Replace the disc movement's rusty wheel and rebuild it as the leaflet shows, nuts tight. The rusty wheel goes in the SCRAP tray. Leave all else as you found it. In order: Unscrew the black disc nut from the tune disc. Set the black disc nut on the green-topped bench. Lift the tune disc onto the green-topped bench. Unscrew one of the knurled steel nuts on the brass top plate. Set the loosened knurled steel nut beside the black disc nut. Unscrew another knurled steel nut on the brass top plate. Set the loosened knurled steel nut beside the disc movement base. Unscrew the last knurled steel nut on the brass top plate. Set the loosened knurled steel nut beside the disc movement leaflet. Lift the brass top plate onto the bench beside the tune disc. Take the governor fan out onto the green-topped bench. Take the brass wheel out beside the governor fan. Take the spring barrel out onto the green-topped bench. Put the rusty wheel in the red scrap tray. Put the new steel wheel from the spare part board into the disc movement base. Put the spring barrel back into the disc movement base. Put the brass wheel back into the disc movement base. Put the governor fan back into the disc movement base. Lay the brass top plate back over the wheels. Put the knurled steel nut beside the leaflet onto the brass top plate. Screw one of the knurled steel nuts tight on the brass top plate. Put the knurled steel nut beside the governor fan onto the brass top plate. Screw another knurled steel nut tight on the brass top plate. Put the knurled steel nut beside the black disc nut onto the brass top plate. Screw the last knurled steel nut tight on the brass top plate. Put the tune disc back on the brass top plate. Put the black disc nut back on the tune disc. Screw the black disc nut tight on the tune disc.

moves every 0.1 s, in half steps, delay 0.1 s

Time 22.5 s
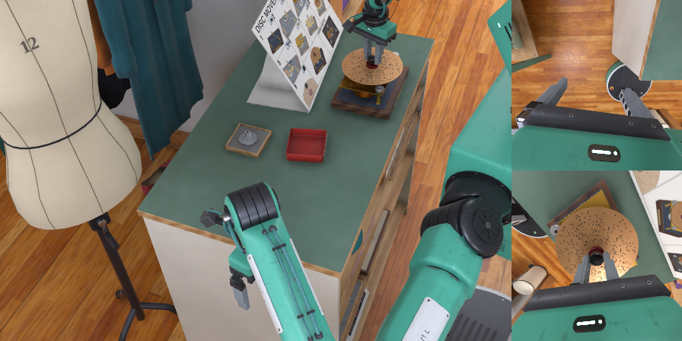C548 R553777599500600500423500563025e645712616 L478752406501600500557500582110e515737331

R503498497499392501500e499506501
R504498499499392501500
R504498499499392501500
R504498499499390501500e497504500
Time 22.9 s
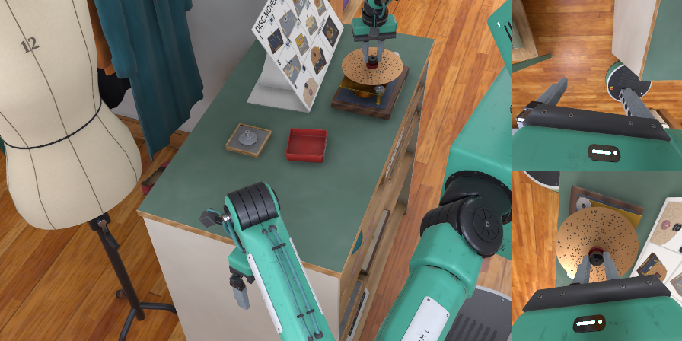C548 R553777599500600500401500486025e645713616 L478752406501600500557500582110e515737331

R504498499499392501500
R504498499499390501500
R504498499497390500500
R506498500497390500500e501506501
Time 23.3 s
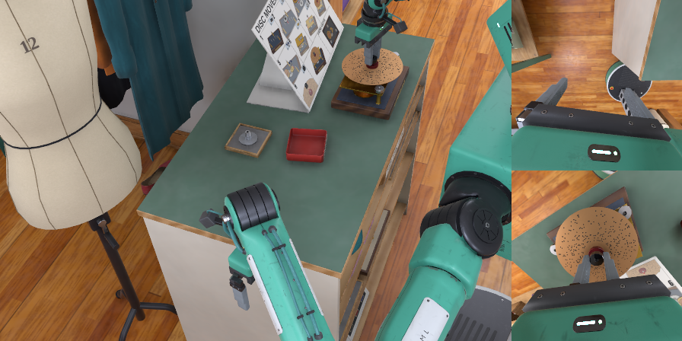C548 R553777599500600501444501417025e645715616 L478752406501600500557500582110e515737331

R506498500497392500500
R506498500497392500500
R507498501497392500500e500502500
R507498501497390500500
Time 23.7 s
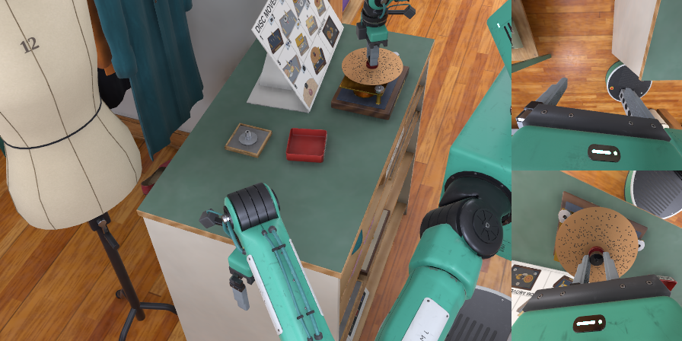C548 R553777599500600501524501403025e645716616 L477752406501600500557500582110e515737331

R507498501499392499500
R506498503499390499500
R506498503499390499500e494500500
R506498503499392499500
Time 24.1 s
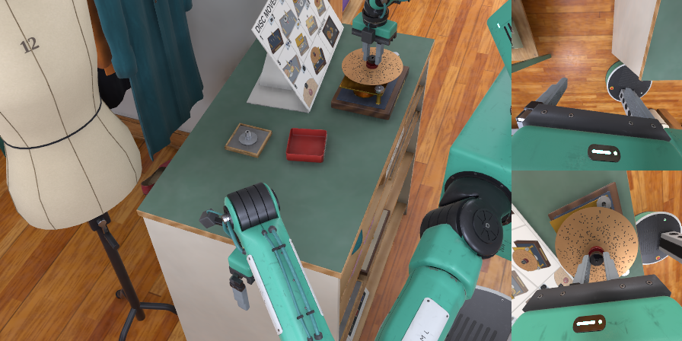C548 R553777599499600500588501453025e645718617 L478752406501600500557500582110e515737331

R506498503499392499500
R504498504500392500500
R504498504500392500500e497500500
R504498504500392500500
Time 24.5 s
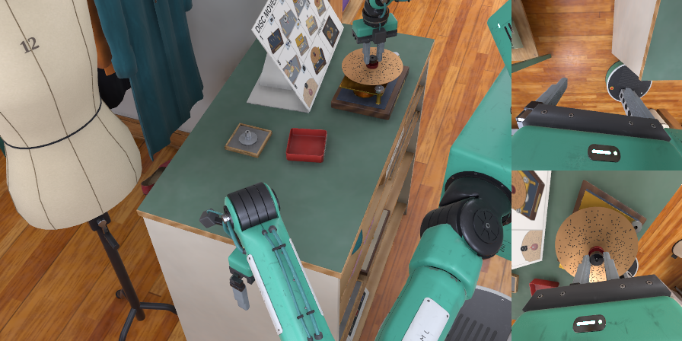C548 R553777599499600500594501533025e646719617 L478752406501600500557500582110e515737331

R503498503500392500500
R503498503500390500500e499504501
R503498503500400500510
R503498503500438500508
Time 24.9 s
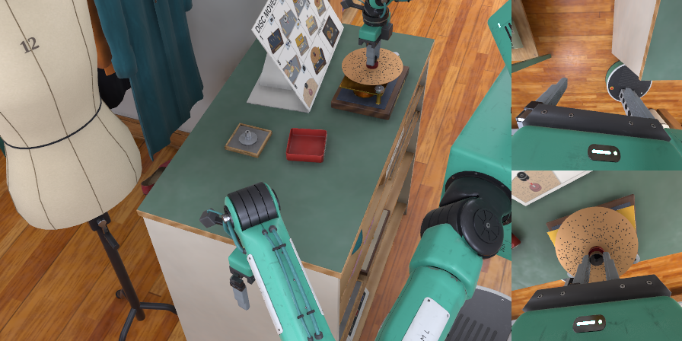C548 R553777599500600500539500592025e645719617 L478752406501600500557500582110e515737331

R501500501500478500500
hold
R501498499500508500500
R503498500500544500500
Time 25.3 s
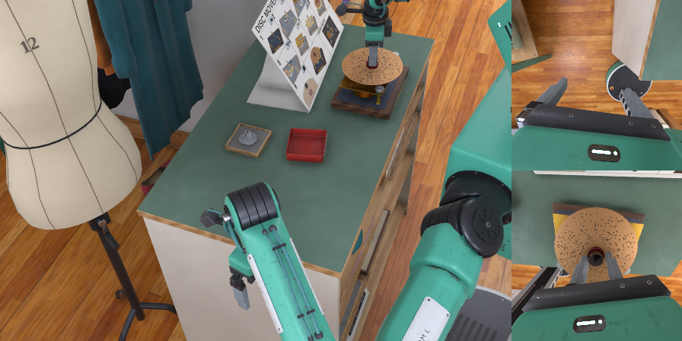C548 R553777599500600500512500599033e645720617 L478752406501600500557500582110e515737331

R503498500500580500500e496494499
R503498500500596500500
R501498499501600501500
R503498500500600500500e500496500
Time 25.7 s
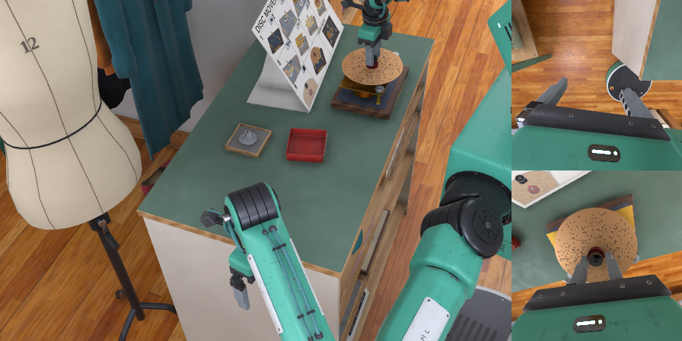C548 R553777599500600500558500581033e645719617 L478752406501600500557500582110e515737331

R503498500500598500500
R503498500501602499500e493492499
R501500499501602499500
R501498499501600501500
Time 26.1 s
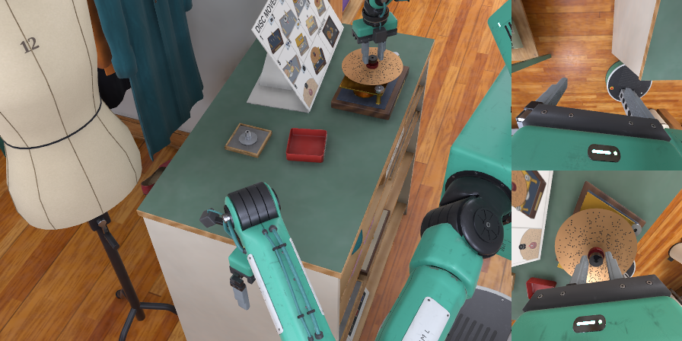C548 R554777599500600500598500518033e645718617 L478752406501600500557500582110e515737331

R503498500501598501500e499492499
R503500500500600500500
R501498499500602500500
R501500499500600500500
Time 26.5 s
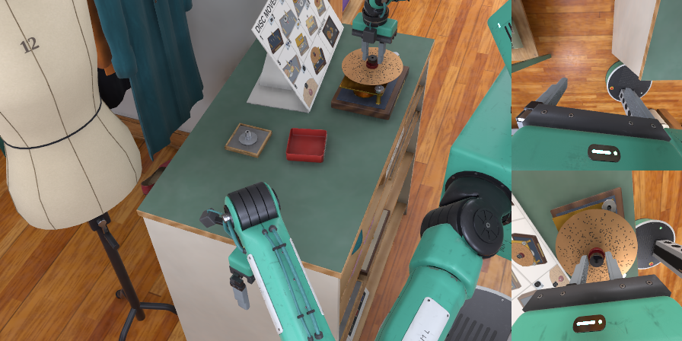C548 R553777599500600500583500444033e645717616 L478752406501600500557500582110e515737331

R503498500500600500500e499492499
R503498500500600500500
R501498499503600500500
R501498499503600500500e497496500
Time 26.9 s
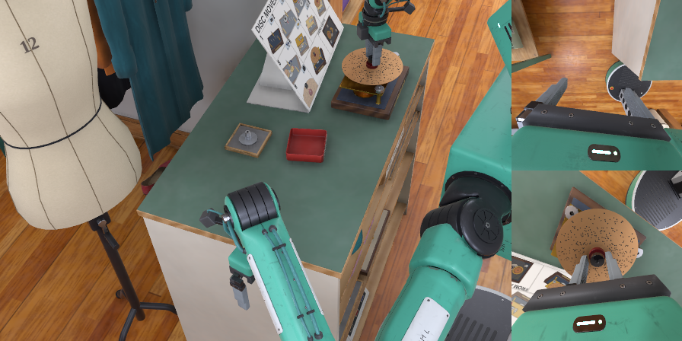C548 R553777599500600500521499402033e645716616 L478752406501600500557500582110e515737331

R503498500500600500500
R503498500500600500500e499490499
R503500500500594500500
R501498499500556500500
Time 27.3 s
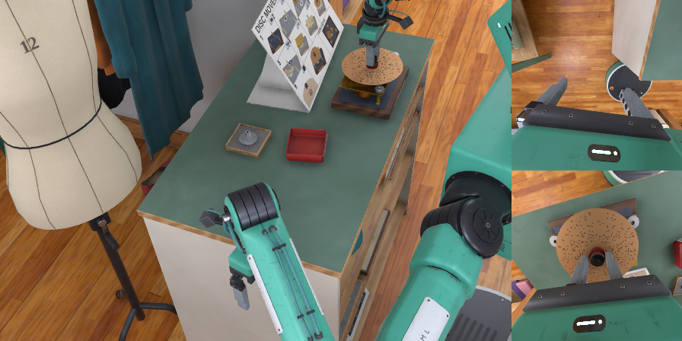C548 R553777599500600500447500415033e645715616 L478752406501600500557500582110e515737331

R503498500500518500500
hold
R503498500500500500466
hold
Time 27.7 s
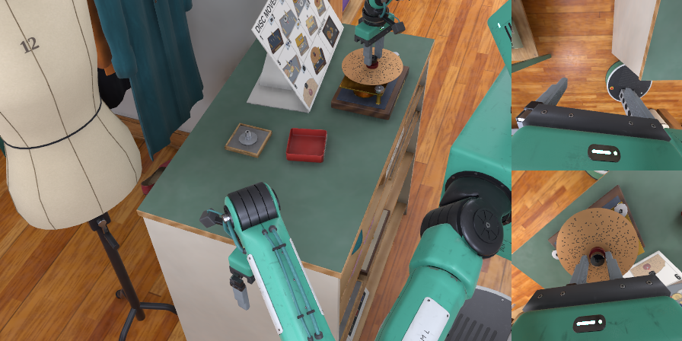C548 R553777599500600500428500431033e645714616 L478752406501600500557500582110e515737331

hold
hold
R503500500500492500500
R503498500500458500500
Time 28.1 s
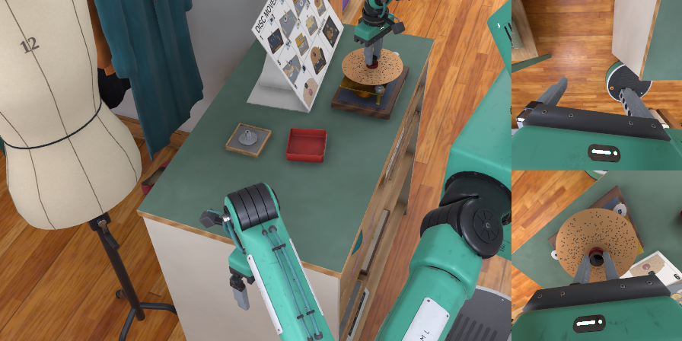C548 R553777599500600499427500431025e645714616 L478752406501600500557500582110e515737331

R503498500500420500500
R504498501500404500500e497500500
R504498501500402500500
R503498500500402500500
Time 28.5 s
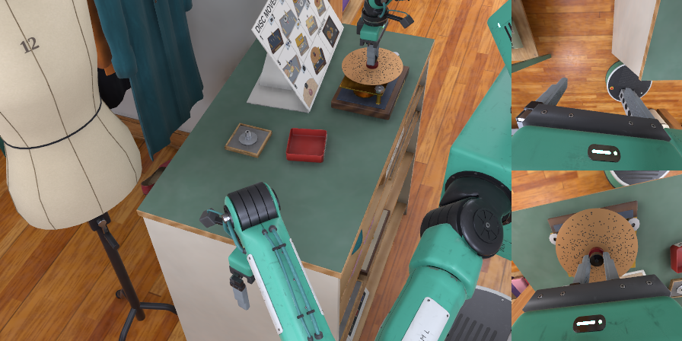C548 R553777599500600500470500405025e645715616 L478752406501600500557500582110e515737331

R503498500499400501500
R503498500499400501500e500500500
R503498500499402501500
R503498500499402501500
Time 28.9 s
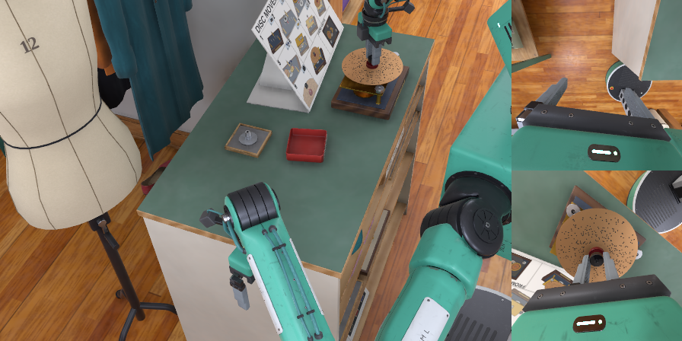C548 R553776599500600500543500410025e645716616 L478752406501600500557500582110e515737331

R503498500497402500500
R503498500497400500500e497500500
R503498500497402500500
R503498500500402500500
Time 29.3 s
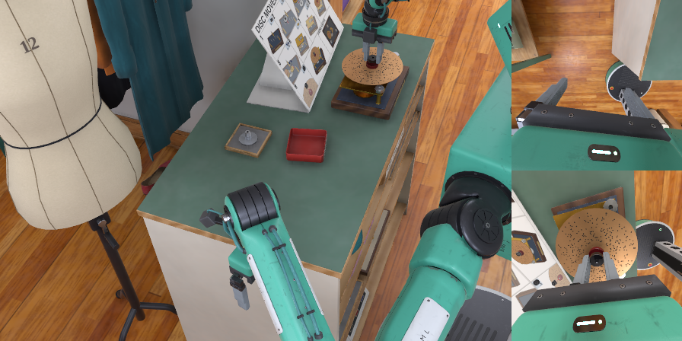C548 R553776599500600500593500464025e645717616 L478752406501600500557500582110e515737331

R503498500500402500500
R503498500499400499500e496504501
R503498500500402500500
R506498500500400500500
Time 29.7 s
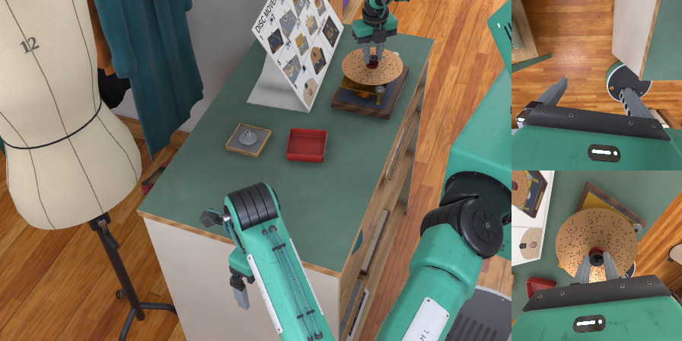C548 R553776599500600500593500537025e645719617 L478752406501600500557500582110e515737331

R506498500499400499500e497500500
R503500500499402499500
R503498500500410500500
R503496500500442500500
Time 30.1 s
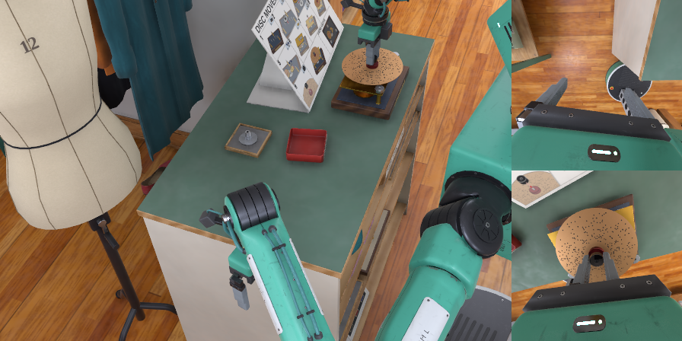C548 R553776599500600500542500591025e645719617 L478752406501600500557500582110e515737331

R503494500
R503496500500498500500
hold
hold
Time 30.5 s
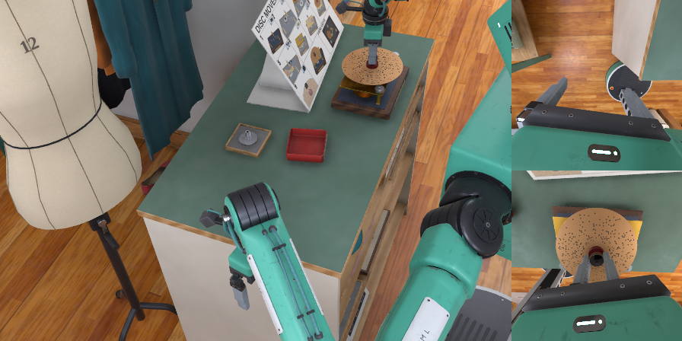C548 R553776599500600500518500598025e645720617 L478752406501600500557500582110e515737331

R503484500
R503468494500504500500
R497460469500522500500e486476497
R490464439500540500500
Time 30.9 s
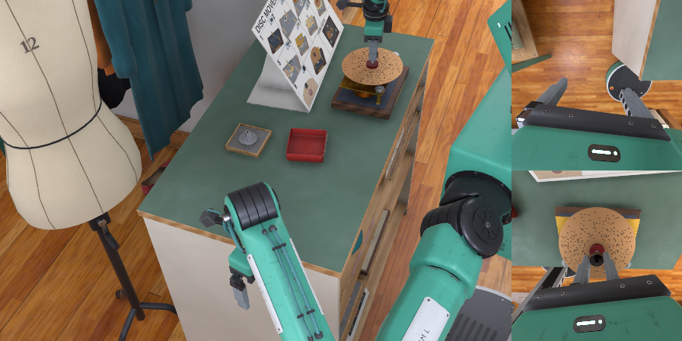C548 R553772598500600500522500598025e645719617 L478752407501600500557500582110e515737331

R485488414501558499500
R484516401500572500500
R482530397500576500500e439488495
R482532397500576500500e431486493
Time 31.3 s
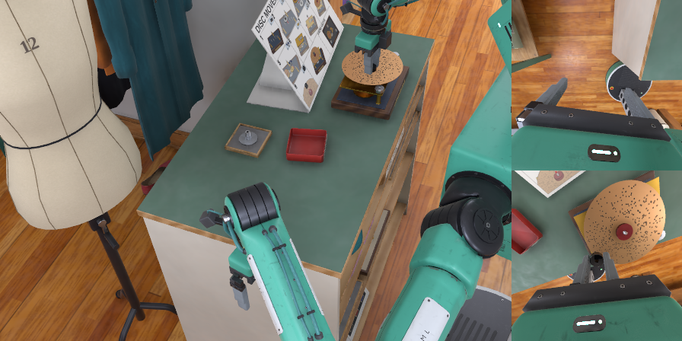C548 R550771578500600500564499577025e637715616 L478752406501600500557500582110e515737331

R482532397499576501500e428490490
R484536398499578501500e419494484
R486546407500578500500e418500483
R486556418500576500500e424508483
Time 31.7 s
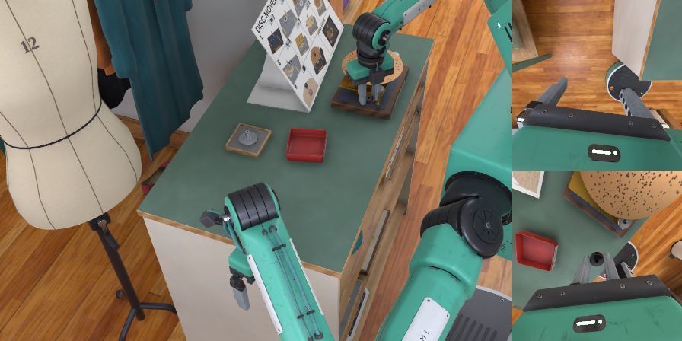C548 R545779556501600500596499529025e620712613 L478752406501600500557500582110e515737331

R490570436499574501500
R495576458500568503500
R499574476500546503500
R501564490499524501500
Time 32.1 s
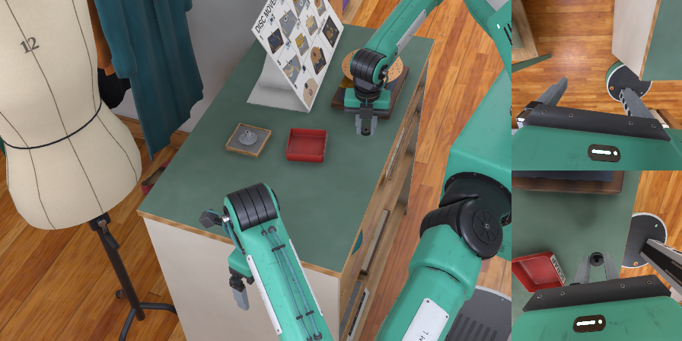C548 R543795543500600500597500477025e605716610 L477752406501600500557500582110e515737331

R503542497500510500500
R503522500
R503508500
hold
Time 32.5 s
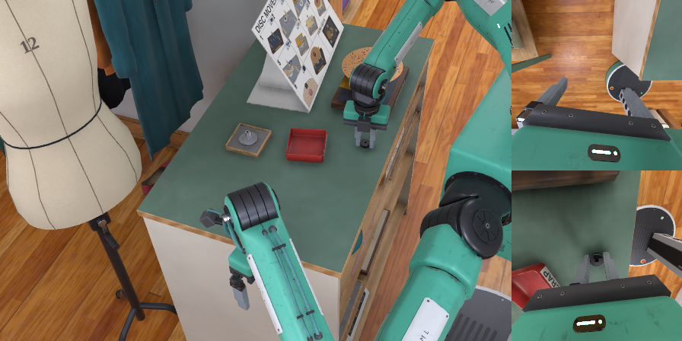C548 R543803543500600500596500471025e602722609 L478752406501600500557500582110e515737331

hold
hold
R501502501500500500511
hold
hold
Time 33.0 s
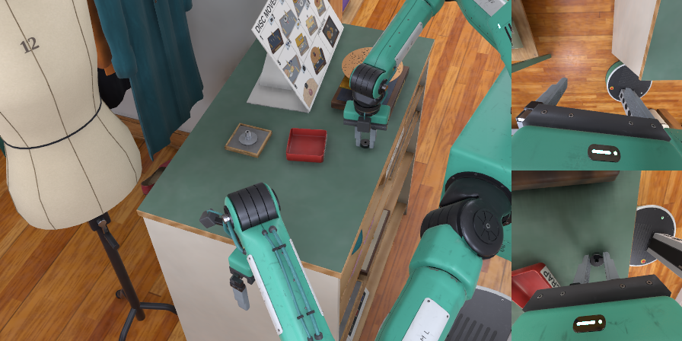C548 R543803543500600500596500471035e602722609 L478752406501600500557500582110e515737331

R504498501
R504494501
R503484500
R503468500500502500500
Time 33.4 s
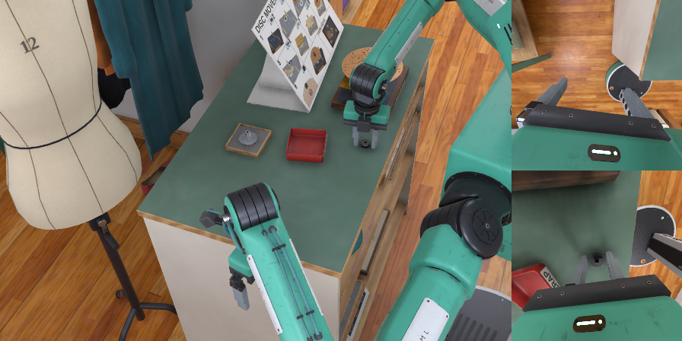C548 R543803543500600500596500471036e602722610 L478752406501600500557500582110e515737331

R503444506500512500500e513468501
R504424513500528500500e524456504
R508418531500550500500e541454507
R512422550500568500510e559460512
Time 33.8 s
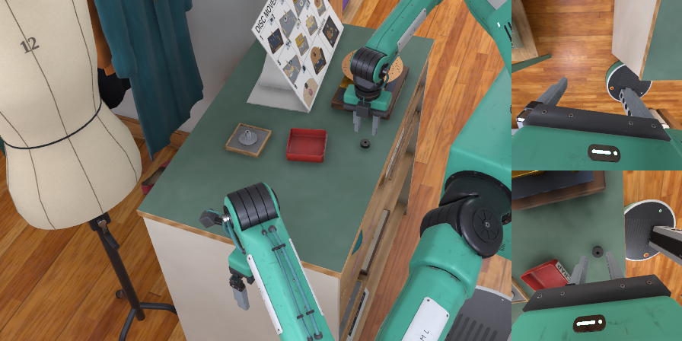C548 R543790545500600500590500456036e605715610 L478752406501600500557500582110e515736331

R515434569500574500500
R518450584500574500500
R519462593500576500500
R521468598501576499500
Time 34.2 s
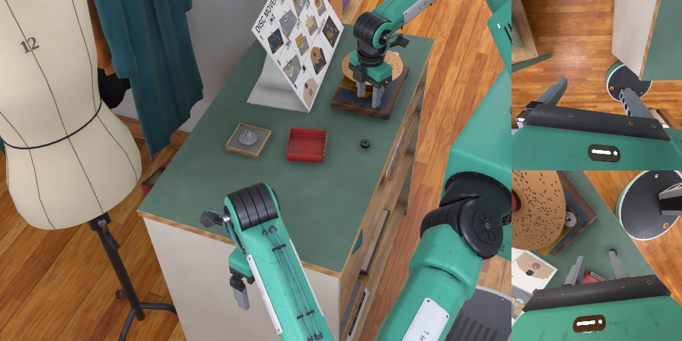C548 R546776561500600499552500414046e621709613 L478752406501600500557500582110e515737331

R521472598501574499500e565494506
R521472598503574500500e559494503
R522474596503574500500e557500503
R519482593500572500500e547504502
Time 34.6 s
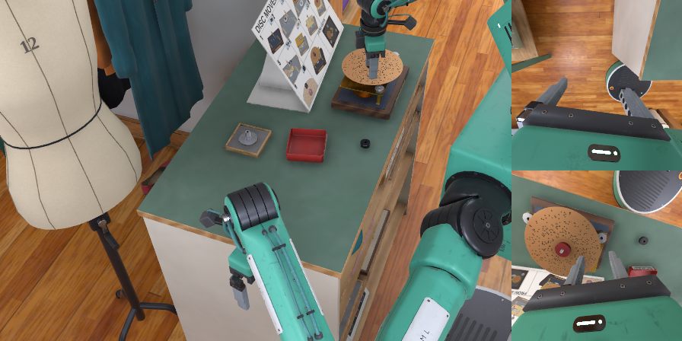C548 R550770583500600500496500400046e636709615 L478752406501600500557500582110e515737331

R517498579500554500500
R514514562501534499500
R508522534501516499500
R503518509
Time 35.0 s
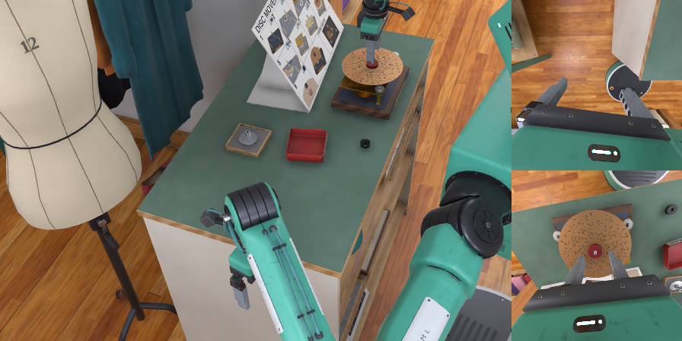C548 R553771599500600499461500408046e645711615 L478752406501600500557500582110e515737331

R501510499501500501500
hold
hold
hold
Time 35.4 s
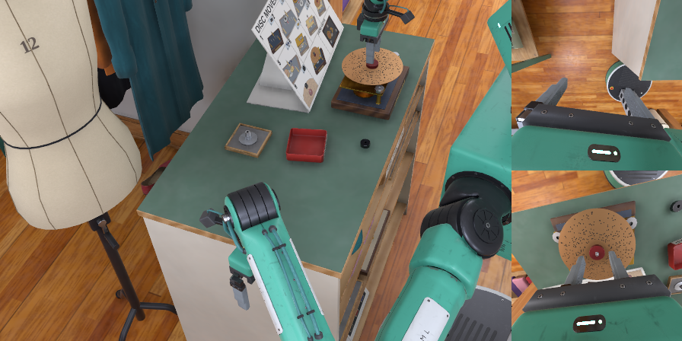C548 R553773599500600500460500408046e645712616 L478752406501600500557500582110e515737331

hold
R501512499
R501528499
R501532499
R503528500
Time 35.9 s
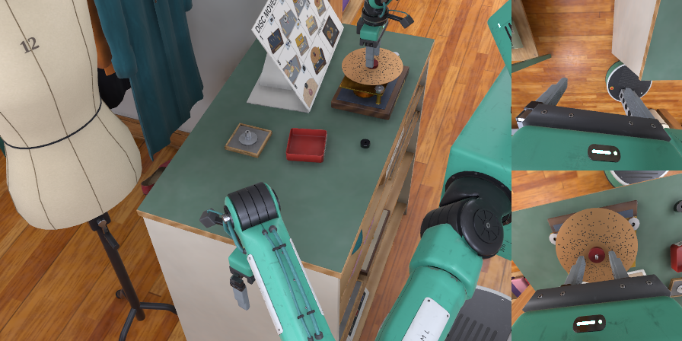C548 R553777599500600500460500408046e645713616 L478752406501600500557500582110e515737331

R504518499
hold
hold
R503498500500500500460
R503498500500500500460
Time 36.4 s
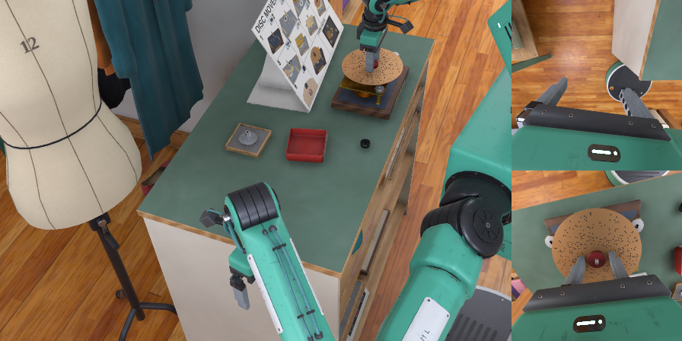C548 R553781599500600500460500408046e645715616 L478752406501600500557500582110e515737331

R501498499500500500460
R501498499500500500490
R503498500500500500490
R503498500500500500490
